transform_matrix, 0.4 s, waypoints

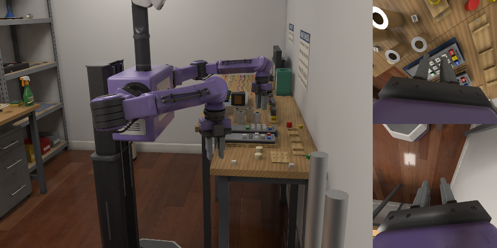R 374 -307 142, 0 0 -100, 92 38 0, 28. L 511 432 118, 0 0 -100, 76 -66 0, 28. Base. Camera 524 -1441 589, -20 94 -29, 98 20 -3
right matrix: -0.381 0.925 -0.001 0.374 0.925 0.381 0.001 -0.307 0.001 0.000 -1.000 0.142; gripper: 0.028
left matrix: 0.656 0.755 0.002 0.511 0.755 -0.656 -0.001 0.432 0.001 0.002 -1.000 0.118; gripper: 0.028
base: 0.000 0.000 0.000

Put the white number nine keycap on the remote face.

right matrix: -0.381 0.925 -0.001 0.374 0.925 0.381 0.000 -0.307 0.001 -0.001 -1.000 0.142
left matrix: 0.345 0.939 0.002 0.506 0.939 -0.345 0.001 0.525 0.002 0.002 -1.000 0.103
